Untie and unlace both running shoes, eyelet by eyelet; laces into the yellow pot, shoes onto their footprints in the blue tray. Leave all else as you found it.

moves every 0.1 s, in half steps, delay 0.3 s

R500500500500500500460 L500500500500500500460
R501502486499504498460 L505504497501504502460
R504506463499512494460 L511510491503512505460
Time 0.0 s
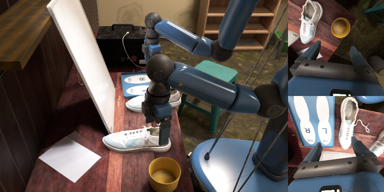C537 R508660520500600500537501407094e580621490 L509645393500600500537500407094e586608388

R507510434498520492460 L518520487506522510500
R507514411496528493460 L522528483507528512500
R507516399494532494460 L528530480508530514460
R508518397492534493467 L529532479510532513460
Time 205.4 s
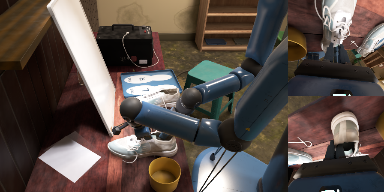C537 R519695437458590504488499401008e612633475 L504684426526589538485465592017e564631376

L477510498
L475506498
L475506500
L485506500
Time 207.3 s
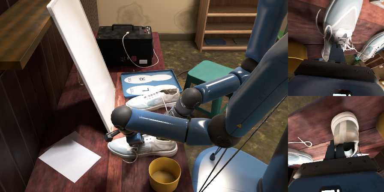C537 R519695437458590505487499401008e612633475 L497690425526589538485465592002e557628378

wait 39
L502490501
L504468501
L502440501498500500500
L497416503493502504500
L495404503492502508500
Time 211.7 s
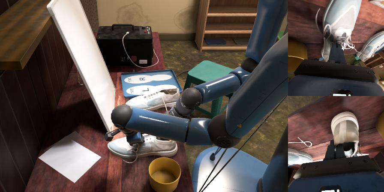C537 R519695437458590504488499401008e612633475 L497685425526589538485465592002e558629378

L495402505493498514500
L495406503497494521500
L495408503503492528500
L495406503508492533500
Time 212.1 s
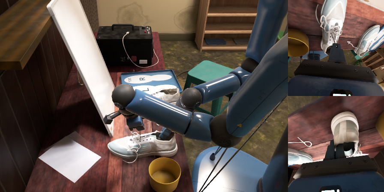C537 R519695437458590504488499401008e612633475 L496667426519592534487468594002e558629379

L493402504509492535500
L488412495508492531500
L482432476503494528500
L469466452497496521500
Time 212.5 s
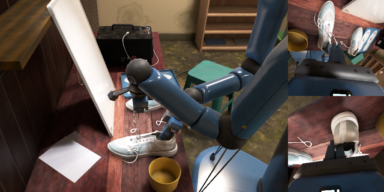C537 R519695437458590504488499401008e612633475 L495645427494592538490461592002e563630378

L460510430488498509500
L454540417482502501500
L453550413481502497500
L456556416480502493500
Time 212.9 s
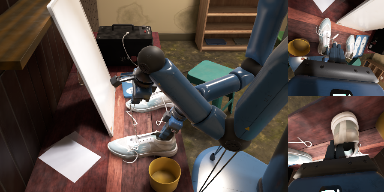C537 R519695437458590504488499401008e612633475 L489638417479591535493462592002e563630376

L462566423480504485500
L467576436482506478500
L474582453485506473500
L481586466488506470500
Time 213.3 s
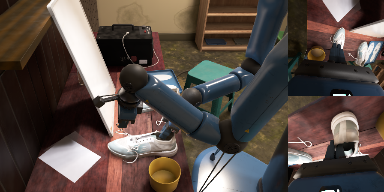C537 R519695437458590504488499401008e612633475 L479651398486597522493477597002e558629374

L486586470492504475500
L487590474494500485500
L487596474495494495500
L487598472494492501500
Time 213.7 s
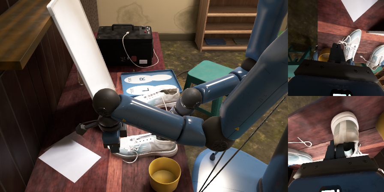C537 R519695437458590504488499401008e612633475 L475670389508599514494487599002e548626373

L487596472495490503500
L486584477497490503500
L489564482497494503500
L493542489499496502500
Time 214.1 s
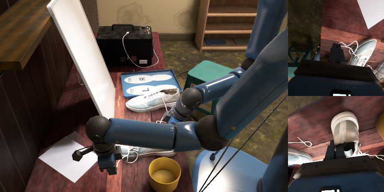C537 R519695437458590504488499401008e612633475 L472691383510599510488491599002e546625372

L497518497
hold
hold
hold
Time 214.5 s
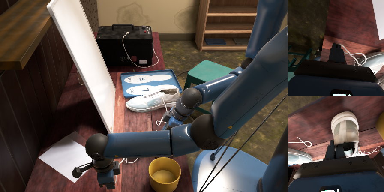C537 R519695437458590504488499401008e612633475 L470701380509599510485492599002e543623371

hold
hold
L500500500
hold
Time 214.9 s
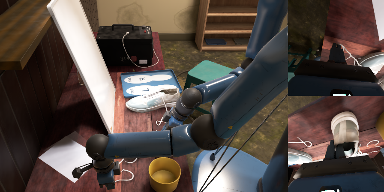C537 R519695437458590504488499401008e612633475 L471701381508599510485492599002e543623371

hold
L500500500500500500508
hold
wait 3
L502486500498500499500
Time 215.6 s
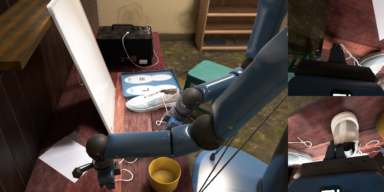C537 R519695437458590504488499401008e612633475 L471701381508599510485492599003e543623371

L504464499
L508440498495502497500
L511418495493504496500
L519418510490504494500
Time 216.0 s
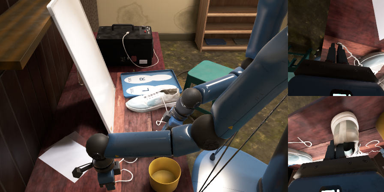C537 R519695437458590504488499401008e612633475 L471699380509599509485493599010e544624371

L529434532489506490500
L538462554487506489500
L543488574485506489500
L546502583485508491500
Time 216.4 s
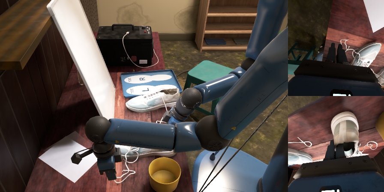C537 R519695437458590504488499401008e612633475 L474682382512599502487499599010e547625373

L548504585486508493500
L548504585489506497500
L546504585492506502500
L547504587495508503500
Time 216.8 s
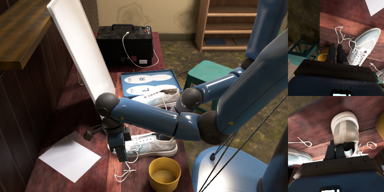C537 R519695437458590504488499401008e612633475 L486679401519598489494512599010e550626381

L547504587494508501500
L546504585494506500500
L546504585495506497500
L535512565491504490500
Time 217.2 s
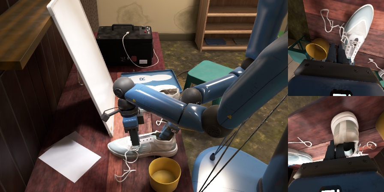C537 R519695437458590504488499401008e612633475 L495680418516597483499518598010e554626388

L517524533483502482500
L502530510482500480500
L497530503488498485500
L488522501494498491500
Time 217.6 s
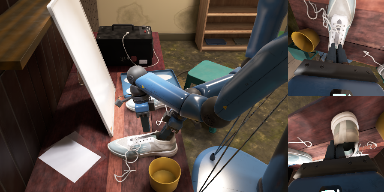C537 R519695437458590504488499401008e612633475 L504682433520595475504525597010e551622398

L477514498
L470510497
L468510498
L477508500
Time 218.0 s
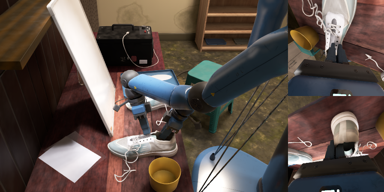C537 R519695437458590504488499401008e612633475 L502688434530589467506533594010e543615404

L492506500
L498506500
hold
hold
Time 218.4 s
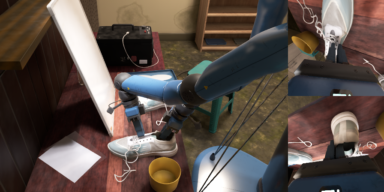C537 R519695437458590504488499401008e612633475 L497690434530590467506533594010e538611406

L500504500500500500490
hold
hold
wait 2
L500504500
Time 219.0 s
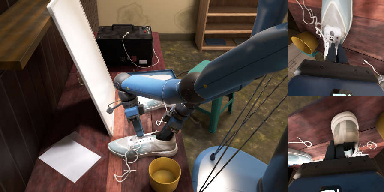C537 R519695437458590504488499401008e612633475 L497690434530589467506533594010e538611406

L499500496
L499488486
L498478474
L495482464
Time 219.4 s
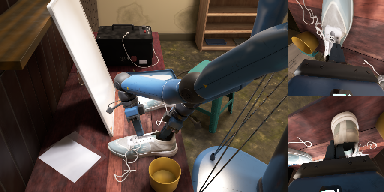C537 R519695437458590504488499401008e612633475 L496690434530590467506533594001e538611406

L493490465
L495496479
hold
L500500500
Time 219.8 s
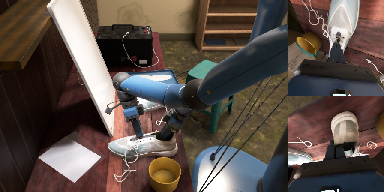C537 R519695437458590504488499401008e612633475 L496687428530590467506533594001e541616400

hold
hold
hold
hold
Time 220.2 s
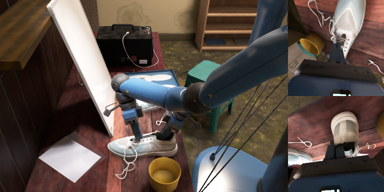C537 R519695437458590504488499401008e612633475 L495687426530590467506533594001e541616400

hold
L500500500500500500510
hold
hold
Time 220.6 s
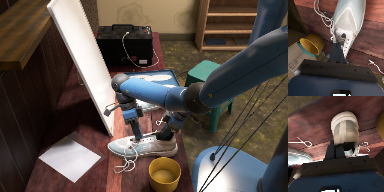C537 R519695437458590504488499401008e612633475 L495687426530590467506533594001e541616400

hold
hold
L500492500502502501500
L502480500505502505500
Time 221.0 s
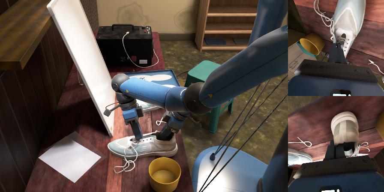C537 R519695437458590504488499401008e612633475 L495686426530590467506533594011e541616400

L512478507509500512500
L523484519513500517500
L533498531506500509500
L539512540496500493500
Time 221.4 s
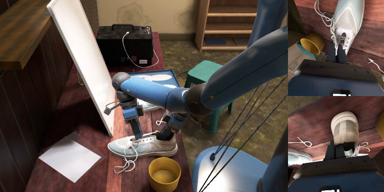C537 R519695437458590504488499401008e612633475 L496684426527591470505530595011e546620397

L527522532490500486500
L508528515488498486500
L490524502493498489500
L477514498
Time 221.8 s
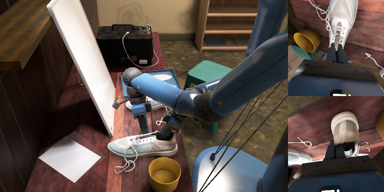C537 R519695437458590504488499401008e612633475 L503684433524593471505528596011e548620400

L471510499500500500500
L469510500
L477508500
L491506498
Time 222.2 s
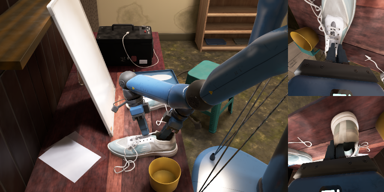C537 R519695437458590504488499401008e612633475 L500689434530589467506533594011e541614405

hold
hold
L500502500
L500502500500500500489
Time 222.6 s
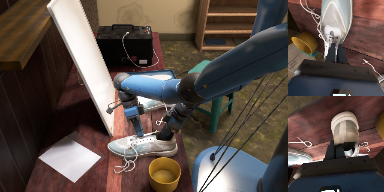C537 R519695437458590504488499401008e612633475 L496690434530590467506533594011e538611406

hold
hold
hold
hold
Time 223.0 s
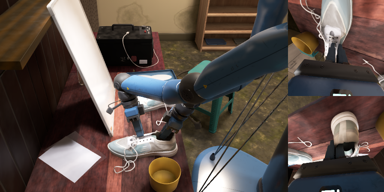C537 R519695437458590504488499401008e612633475 L496690434530590467506533594002e538611406

L498492492
L493480479
L480480462
L468488448
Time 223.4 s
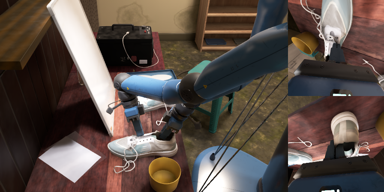C537 R519695437458590504488499401008e612633475 L496690433530590467506533594001e538612405

L468496448
L475498459
L486498477
L494498493
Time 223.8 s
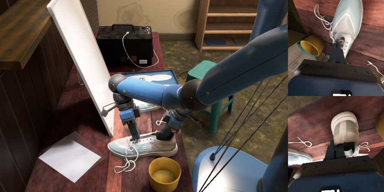C537 R519695437458590504488499401008e612633475 L491687423530590468506532594001e538614400

hold
hold
L500500500
hold
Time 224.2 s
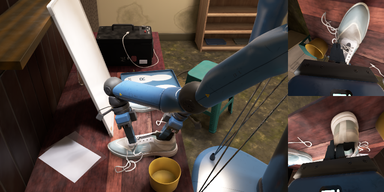C537 R519695437458590504488499401008e612633475 L489686420530590467506532594001e537614398

hold
L500500500500500500518
hold
hold
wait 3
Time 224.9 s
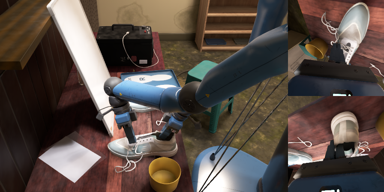C537 R519695437458590504488499401008e612633475 L489686420530590467506532594006e537615398

hold
L500490500
L500472498
L501468498504502507500
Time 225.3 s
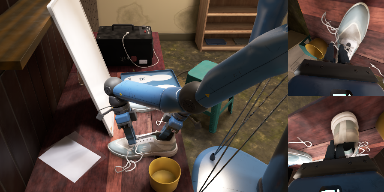C537 R519695437458590504488499401008e612633475 L489686420530590467506533594018e537615398

L501476498511504518500
L513484509514502521500
L532490527512502515500
L546500544508500508500
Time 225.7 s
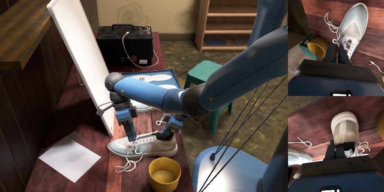C537 R519695437458591504488499401008e612633475 L489681420523593471505529596019e543619395

L555510554504500501500
L550512549501500496500
L536510538
L520506522
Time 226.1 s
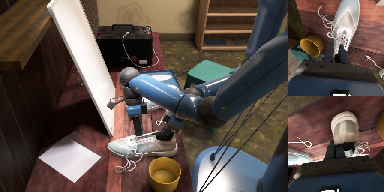C537 R519695437458591504488499401008e612633475 L498680429516596477504523597018e553624393

L508502508500498498500
hold
hold
L500502498500500498491
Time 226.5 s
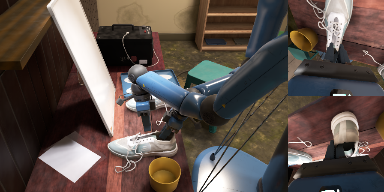C537 R519695437458591504488499401008e612633475 L504682434518596477503523597018e554624395

L500510498497500495500
L498520500491500490500
L496526501488498485500
L494528501486498485500
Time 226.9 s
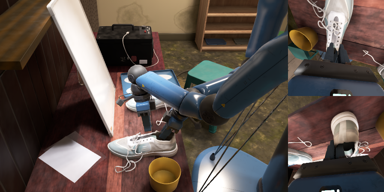C537 R519695437458591504488499401008e612633475 L504683434520595476504524597012e553623396

L484520500491500490500
L475512498497500495500
L470508497
L471508499
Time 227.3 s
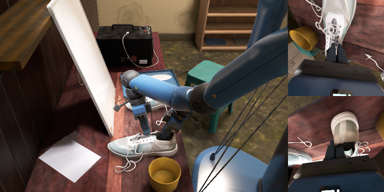C537 R519695437458590504488499401008e612633475 L502688434530590467506532594009e544617403

L482508501
hold
L500502500
L500502500
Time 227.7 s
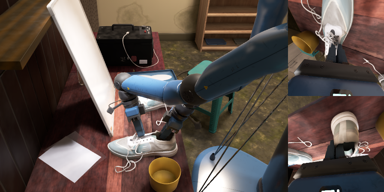C537 R519695437458590504488499401008e612633475 L497690434531589467506533594009e538611406

hold
hold
L500502500500500500491
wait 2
L500502500
hold
